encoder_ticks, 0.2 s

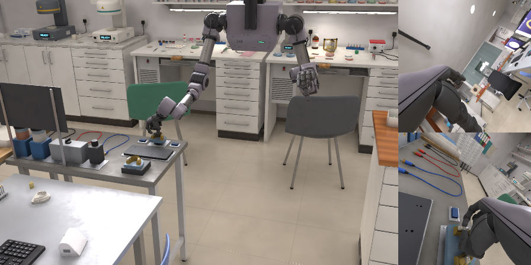R joints 26 7 54 -29 -97 116, 483 -442 47, 0 -3 -100, -48 -88 2, 0, tips 15 35 108, 22 56 109, 5 43 68, -12 41 60, -27 38 55. L joints 0 18 125 0 -35 0, 559 338 376, 80 19 -57, -60 25 -76, 96, tips 15 12 123, 26 -105 124, 5 -106 125, -16 -106 122, -40 -102 103. Torso joints 719. Base. Camera 2343 451 958, -87 -29 -40, -31 95 -3
2345,2124,2667,1720,947,3366,0,15,35,108,22,56,109,5,43,68,-12,41,60,-27,38,55,2048,2251,3471,2048,1648,2043,96,15,12,123,26,-105,124,5,-106,125,-16,-106,122,-40,-102,103,719,0,0,2048

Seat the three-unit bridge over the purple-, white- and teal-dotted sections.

2345,2122,2662,1719,951,3370,0,16,38,107,22,54,108,5,43,68,-11,41,60,-27,38,55,2048,2251,3471,2048,1648,2044,96,15,12,123,26,-105,124,5,-106,125,-16,-106,122,-40,-102,103,718,0,0,2048
